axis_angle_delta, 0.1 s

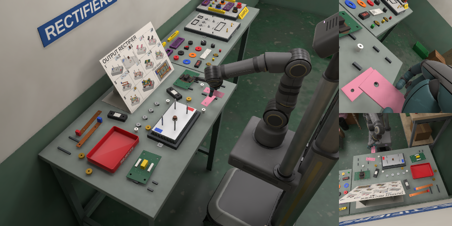R 358 0 118, 7 0 -100, 0 -100 0, 21, tips 13 15 91, 14 61 92, 6 37 54. Base. Camera -17 999 1032, 37 -60 -71, -85 -53 0

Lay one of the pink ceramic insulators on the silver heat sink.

position: 0.0 -0.1 0.0; gripper: 0.6; thumb: 0.0 0.3 -0.1; index: 0.1 -0.5 -0.1; middle: 0.0 0.0 0.0
base: 0.1 0.3 0.0
